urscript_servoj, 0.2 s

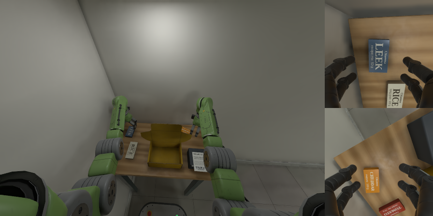R joints 2 13 61 26 135 126 -20, 594 -213 977, -2 0 -100, -90 44 2, 78, tips 18 -48 147, 18 45 147, -18 45 147, -18 -45 147. L joints 11 26 36 37 43 -123 118, 618 304 947, 0 0 -100, -6 -100 0, 88, tips 18 52 147, 18 -52 146, -18 -52 146, -18 52 146. Torso joints 801. Base. Camera 118 5 1652, 72 4 -70, 6 -100 0
servoj([0.0292, 0.2195, 1.0719, 0.4586, 2.3609, 2.2028, -0.3517]) # right
rq_move(98) # right
set_thumb([0.018, -0.048, 0.147]) # right
set_index([0.018, 0.045, 0.147]) # right
set_middle([-0.018, 0.045, 0.147]) # right
set_ring([-0.018, -0.045, 0.147]) # right
servoj([0.1986, 0.4487, 0.6308, 0.6504, 0.7484, -2.1468, 2.0538]) # left
rq_move(78) # left
set_thumb([0.018, 0.052, 0.147]) # left
set_index([0.018, -0.052, 0.146]) # left
set_middle([-0.018, -0.052, 0.146]) # left
set_ring([-0.018, 0.052, 0.146]) # left
set_torso([0.801])
set_base([0.000, 0.000, 0.0000])

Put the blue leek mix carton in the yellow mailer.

servoj([-0.0417, 0.4324, 0.8287, 0.4220, 2.4383, 2.0689, -0.2110]) # right
rq_move(85) # right
set_thumb([0.018, -0.050, 0.147]) # right
set_index([0.018, 0.050, 0.147]) # right
set_middle([-0.018, 0.050, 0.147]) # right
set_ring([-0.018, -0.050, 0.147]) # right
servoj([0.1981, 0.4412, 0.6330, 0.6583, 0.7455, -2.1424, 2.0511]) # left
rq_move(77) # left
set_index([0.018, -0.053, 0.147]) # left
set_middle([-0.018, -0.053, 0.147]) # left
set_ring([-0.018, 0.052, 0.147]) # left
set_base([0.000, 0.000, -0.0001])
